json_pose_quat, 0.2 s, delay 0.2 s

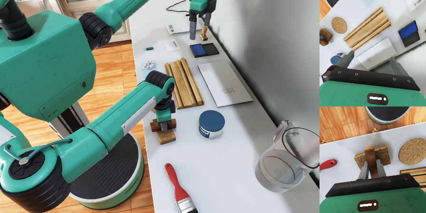R 491 136 52, 1 0 -100, -70 72 -1, 23. L 446 475 266, 0 0 -100, 0 100 0, 110. Camera 756 -192 655, -42 50 -76, 81 58 -7
{"right": {"position": [0.491, 0.136, 0.052], "rotation": [0.006, -0.377, 0.926, -0.003], "gripper": 0.023}, "left": {"position": [0.446, 0.475, 0.266], "rotation": [0.001, 0.000, -1.000, 0.001], "gripper": 0.110}}

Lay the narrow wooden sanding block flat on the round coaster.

{"right": {"position": [0.461, 0.171, 0.093], "rotation": [0.007, -0.377, 0.926, -0.003], "gripper": 0.010}, "left": {"position": [0.445, 0.475, 0.266], "rotation": [0.000, 0.000, -1.000, 0.000]}}
